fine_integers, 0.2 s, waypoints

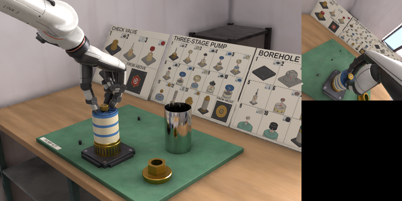R 562 133 188, -1 -1 -100, 100 2 -1, 30, tips 21 41 176, 34 92 178, 9 92 178, -14 57 94, -30 55 84. Base. Camera -61 -712 594, 65 67 -36, 71 -71 -4
56236,13315,18823,-22037,-22388,236,2979,2084,4059,17632,3382,9161,17827,914,9176,17793,-1388,5699,9369,-3026,5541,8418,0,0,0

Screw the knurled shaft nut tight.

56305,13181,18879,-20256,-23983,104,3016,2098,4043,17635,3384,9155,17829,915,9177,17790,-1374,5659,9339,-2994,5559,8402,6,-2,-2
